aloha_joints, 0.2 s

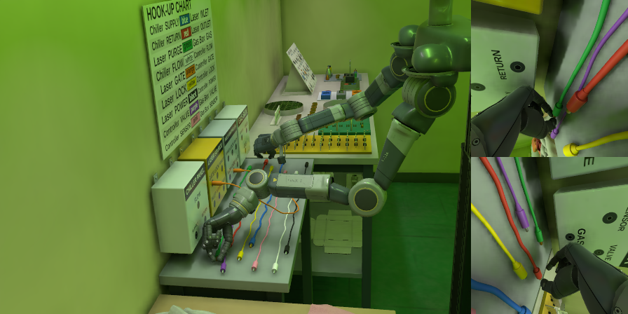R joints 46 51 -90 73 -7 -69 33, 605 -365 36, 5 -71 -70, 100 1 6, 10, tips 15 29 124, 15 64 125, 6 44 75, -10 40 66, -21 39 60. L joints 16 34 -29 58 -39 -63 17, 624 366 17, -7 70 -71, -99 -15 -6, 0, tips 15 -38 123, 16 -54 124, 6 -44 74, -10 -40 66, -21 -39 59. Torso joints 647. Base. Camera 266 1499 730, 23 -91 -34, -97 -21 -8
[0.282, 0.588, -0.505, 1.016, -0.678, -1.094, 0.305, 0.00, 0.015, -0.038, 0.123, 0.016, -0.054, 0.124, 0.006, -0.044, 0.074, -0.010, -0.040, 0.066, -0.021, -0.039, 0.059, 0.802, 0.898, -1.565, 1.266, -0.129, -1.197, 0.579, 0.10, 0.015, 0.029, 0.124, 0.015, 0.064, 0.125, 0.006, 0.044, 0.075, -0.010, 0.040, 0.066, -0.021, 0.039, 0.060, 0.647, 0.000, 0.000, 0.000]

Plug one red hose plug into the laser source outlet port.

[0.285, 0.577, -0.507, 1.020, -0.684, -1.088, 0.310, 0.06, 0.015, -0.030, 0.124, 0.015, -0.063, 0.125, 0.006, -0.044, 0.075, -0.010, -0.040, 0.065, -0.022, -0.039, 0.059, 0.798, 0.887, -1.568, 1.248, -0.141, -1.183, 0.591, 0.11, 0.015, 0.029, 0.125, 0.015, 0.064, 0.126, 0.006, 0.044, 0.074, -0.010, 0.040, 0.066, -0.021, 0.039, 0.060, 0.647, 0.000, 0.000, 0.000]
